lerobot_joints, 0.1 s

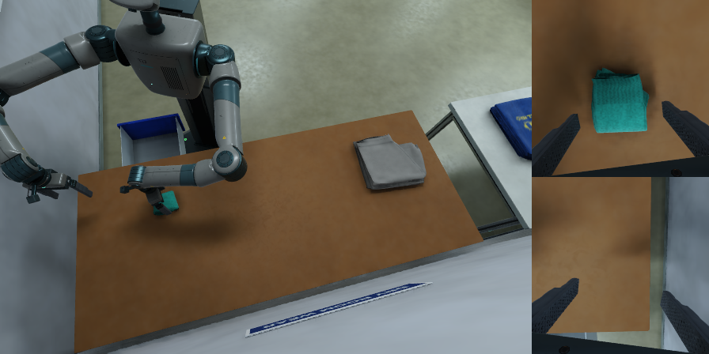R joints 96 44 -99 96 -87 85 -143, 637 -276 983, 0 0 -100, 24 -97 0, 124. L joints 88 22 -103 103 85 -77 28, 562 49 884, 0 0 -100, -81 -59 0, 124. Torso joints 730. Base. Camera 847 528 2034, -39 -4 -92, -18 98 4
{"right_j1.pos": 95.7, "right_j2.pos": 44.5, "right_j3.pos": -98.7, "right_j4.pos": 96.3, "right_j5.pos": -86.6, "right_j6.pos": 84.7, "right_j7.pos": -142.8, "right_grip.pos": 97, "left_j1.pos": 88.2, "left_j2.pos": 21.7, "left_j3.pos": -103.4, "left_j4.pos": 102.9, "left_j5.pos": 84.9, "left_j6.pos": -76.9, "left_j7.pos": 28.3, "left_grip.pos": 97, "t1.pos": 730.4, "forward.pos": 0.0, "left.pos": 0.0, "turn_left.pos": 0.0}

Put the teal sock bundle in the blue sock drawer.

{"right_j1.pos": 95.7, "right_j2.pos": 44.5, "right_j3.pos": -98.7, "right_j4.pos": 96.3, "right_j5.pos": -86.5, "right_j6.pos": 84.8, "right_j7.pos": -142.8, "right_grip.pos": 97, "left_j1.pos": 87.0, "left_j2.pos": 21.4, "left_j3.pos": -104.1, "left_j4.pos": 102.3, "left_j5.pos": 83.6, "left_j6.pos": -76.0, "left_j7.pos": 23.0, "left_grip.pos": 97, "t1.pos": 730.4, "forward.pos": 0.0, "left.pos": 0.0, "turn_left.pos": 0.0}
